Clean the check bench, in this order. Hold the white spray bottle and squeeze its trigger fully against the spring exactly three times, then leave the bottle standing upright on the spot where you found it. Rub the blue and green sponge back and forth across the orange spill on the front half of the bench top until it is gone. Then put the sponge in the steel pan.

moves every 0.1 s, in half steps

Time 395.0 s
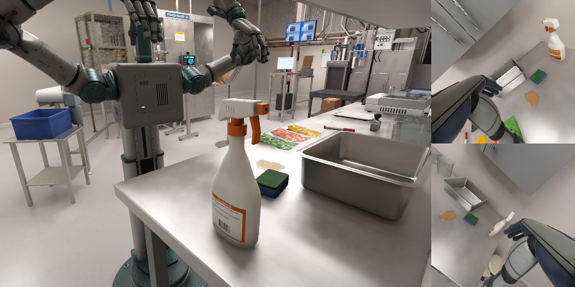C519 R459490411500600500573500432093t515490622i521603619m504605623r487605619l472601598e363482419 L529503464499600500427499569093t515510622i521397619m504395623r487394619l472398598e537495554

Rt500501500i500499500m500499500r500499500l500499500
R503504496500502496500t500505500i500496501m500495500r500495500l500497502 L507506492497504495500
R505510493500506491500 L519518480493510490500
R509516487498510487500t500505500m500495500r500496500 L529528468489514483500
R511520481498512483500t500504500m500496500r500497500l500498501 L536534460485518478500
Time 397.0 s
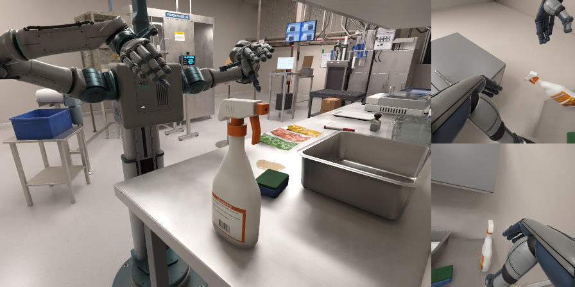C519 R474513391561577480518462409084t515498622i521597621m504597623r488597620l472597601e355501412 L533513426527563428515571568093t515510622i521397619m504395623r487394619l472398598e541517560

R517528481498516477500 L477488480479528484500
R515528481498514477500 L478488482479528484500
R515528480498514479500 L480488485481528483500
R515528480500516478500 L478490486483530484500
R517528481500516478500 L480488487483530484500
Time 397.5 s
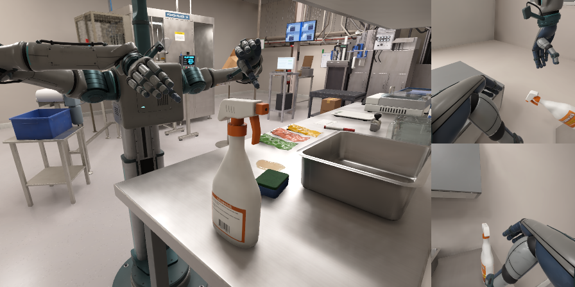C519 R479521386572563470496460408084t515498622i521597621m504597623r488597620l472597601e359503409 L527509421515546412542577548093t515510622i521397619m504395623r487394619l472398598e542517559

R517528481498516477500 L481488489482530482500
R517528481498516477500 L482492491482530482500e507494481
R515528481498516479500 L485494492485528483500
R517528481500516478500 L488496493485528483500
R517528481500516478500e544510481 L489494492486530480500
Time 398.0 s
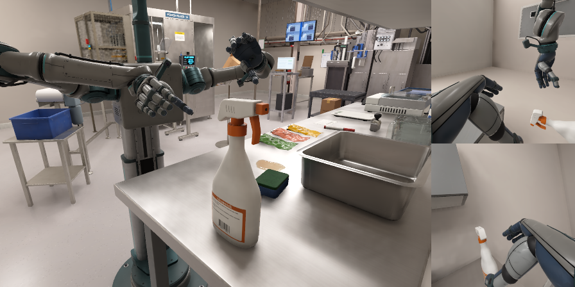C519 R483527381578548459477462411084t515498622i521597621m504597623r488597620l472597601e368504404 L522506419499532405563574524093t515510622i521397619m504395623r487394619l472398598e544514554

R517528481498516477500 L492498493486530480500
R516530479498516477500 L494498492486530480500
R517530481498516479500 L496500491488530479500
R517530481500516478500 L497500490490530478500
R517530481500516478500 L499502489490528478500
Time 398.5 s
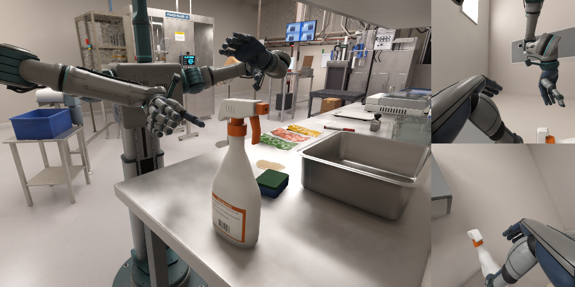C519 R488535374579529446455469417084t515498622i521597621m504597623r488597620l472597601e382506400 L520506417475523406581559493093t515510622i521397619m504395623r487394619l472398598e545509544

R519530480498516477500 L501502488488528479500
R519528480498516477500 L504504485488528479500
R518528482498514479500 L507504481489528477500
R518528482498514479500 L508504480489528477500
R516526483499514480500 L507504479488526479500
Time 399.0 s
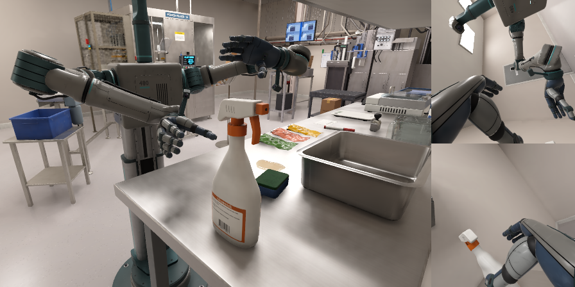C519 R493542369575512435438478425084t515498622i521597621m504597623r488597620l472597601e397510399 L521507413456520413585539465093t515510622i521397619m504395623r487394619l472398598e546505528

R513522485501512484500 L507504479489522483500
R508514489499508489500 L506504486494514487500
L502502495497506495500
hold
hold
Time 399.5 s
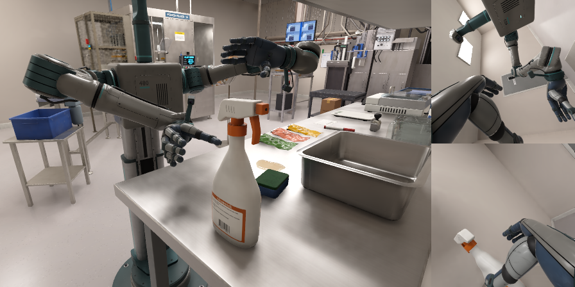C519 R494544367573506431433482428084t515498622i521597621m504597623r488597620l472597601e403512399 L522508410449520416584531456093t515510622i521397619m504395623r487394619l472398598e545505518

R503500496i500499500m500499500l500501499
R515504481t500503500i500498500r500497500l500497501
R530506466t501516500i500492501m500495500e515524499
R541506456502502499500t500501500i500498501m500499500e522530500
R544508452t500498499m500499500l501497501
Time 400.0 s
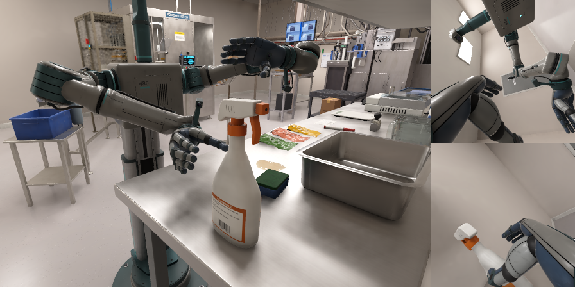C519 R501545359572507431432483428074t515505623i521592622m504595623r488595620l472594602e406516399 L522508410450520416585531457093t515510622i521397619m504395623r487394619l472398598e545505519

R545508450l501498501
R543508450i500501500
R537506458500502500500t500499500
R530506466
R517504481l500501500
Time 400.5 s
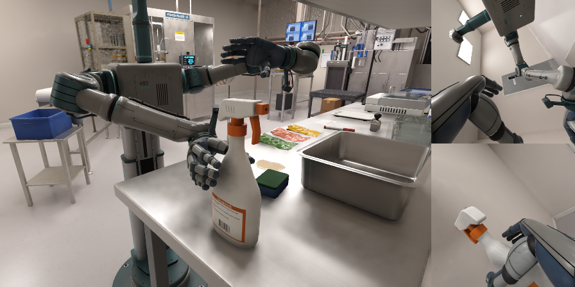C519 R511547348571507430432483429078t515501622i521594622m504595623r488594620l472592603e415522401 L522508410450520416585531457093t515510622i521397619m504395623r487394619l472398598e545505519

hold
R500498500l500502499
Rl500501500
Rt500505500i500495501m500495500r500496500l500496502
Rl500496502
